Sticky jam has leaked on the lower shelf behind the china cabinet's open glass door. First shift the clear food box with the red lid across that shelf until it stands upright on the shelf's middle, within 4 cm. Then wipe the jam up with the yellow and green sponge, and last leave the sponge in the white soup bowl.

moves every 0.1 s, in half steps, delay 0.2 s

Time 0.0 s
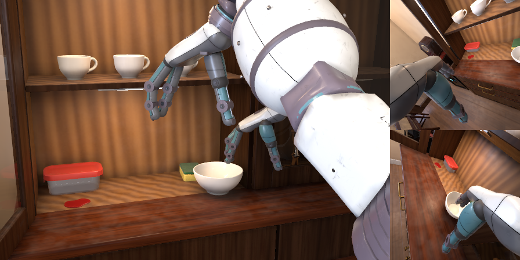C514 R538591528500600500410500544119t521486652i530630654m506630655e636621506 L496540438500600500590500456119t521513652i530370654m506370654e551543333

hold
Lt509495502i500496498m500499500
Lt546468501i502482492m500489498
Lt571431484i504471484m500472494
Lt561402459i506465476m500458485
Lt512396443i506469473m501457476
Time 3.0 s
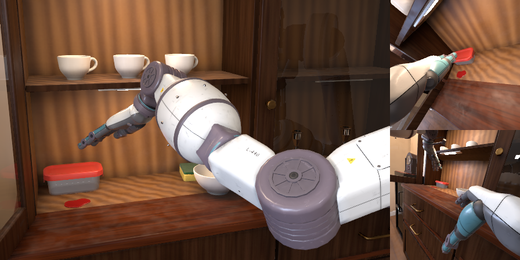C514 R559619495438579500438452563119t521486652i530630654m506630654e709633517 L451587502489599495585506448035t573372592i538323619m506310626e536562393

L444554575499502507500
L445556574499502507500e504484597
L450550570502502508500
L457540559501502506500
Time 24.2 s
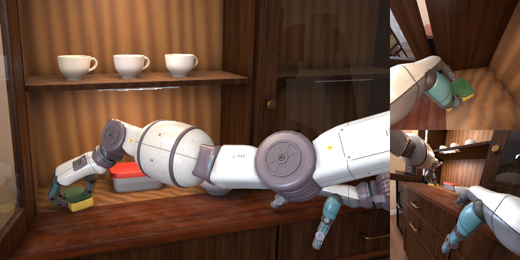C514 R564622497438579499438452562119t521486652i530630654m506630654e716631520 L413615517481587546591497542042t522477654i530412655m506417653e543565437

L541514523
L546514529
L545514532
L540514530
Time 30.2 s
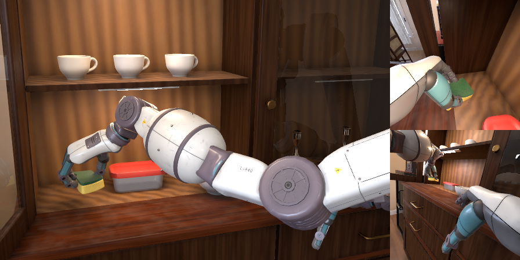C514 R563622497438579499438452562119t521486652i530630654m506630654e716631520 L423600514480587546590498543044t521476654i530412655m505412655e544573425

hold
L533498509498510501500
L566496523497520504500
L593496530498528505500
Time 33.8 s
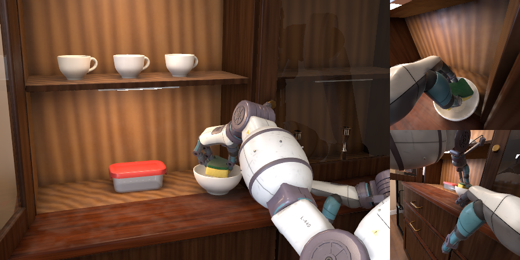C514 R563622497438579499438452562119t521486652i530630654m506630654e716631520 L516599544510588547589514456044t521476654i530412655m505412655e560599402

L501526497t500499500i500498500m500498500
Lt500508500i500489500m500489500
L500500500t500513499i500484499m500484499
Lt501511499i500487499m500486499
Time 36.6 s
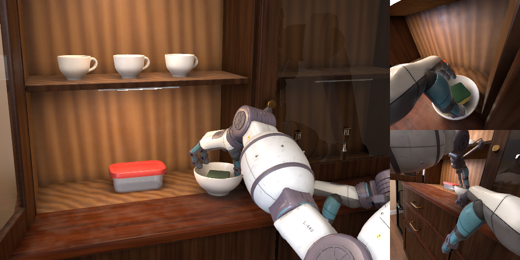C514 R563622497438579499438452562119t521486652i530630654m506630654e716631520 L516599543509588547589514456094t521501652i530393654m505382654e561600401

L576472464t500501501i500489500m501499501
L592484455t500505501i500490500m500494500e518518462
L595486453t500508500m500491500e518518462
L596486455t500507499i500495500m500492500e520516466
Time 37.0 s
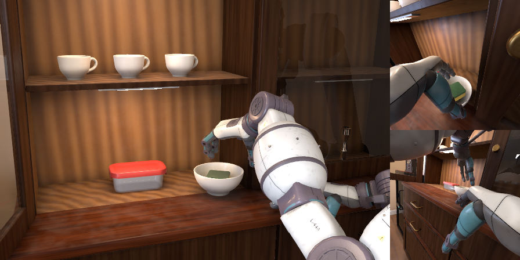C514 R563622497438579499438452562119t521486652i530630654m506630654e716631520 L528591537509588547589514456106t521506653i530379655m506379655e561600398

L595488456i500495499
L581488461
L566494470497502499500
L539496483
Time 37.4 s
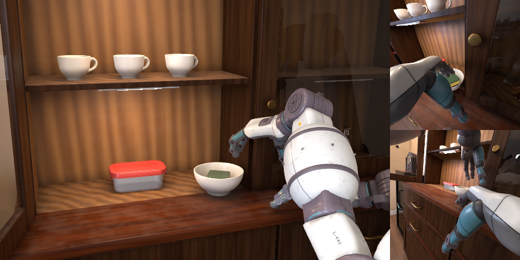C514 R563622497438579499438452562119t521486652i530630654m506630654e716631520 L547588528509587548589515456119t521513652i530371654m506370655e565604391

hold
hold
hold
hold
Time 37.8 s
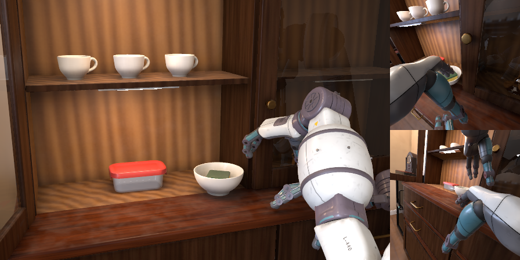C514 R563622497438579499438452562119t521486652i530630654m506630654e716631520 L554587525509588547588515456119t521514652i530370653m506370655e568605389

hold
hold
hold
hold
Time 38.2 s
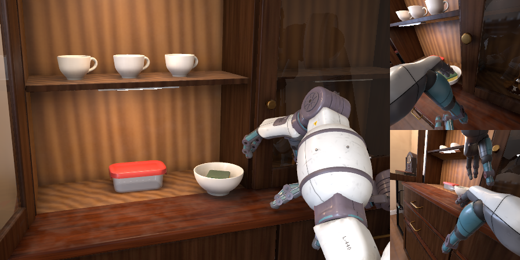C514 R563622497438579499438452562119t521486652i530630654m506630654e716631520 L554587525509588547588514455119t521514652i530370653m506370655e567605389

hold
hold
hold
hold
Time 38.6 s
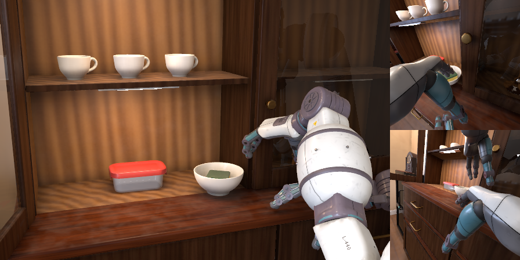C514 R563622497438579499438452562119t521486652i530630654m506630654e716631520 L554587525509588547588514455119t521514652i530370653m506370655e567605389

hold
hold
hold
hold
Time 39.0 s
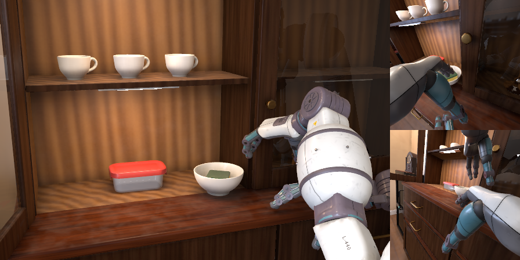C514 R563622497438579499438452562119t521486652i530630654m506630654e716631520 L554587525509588547588514455119t521514652i530370653m506370655e567605389

done
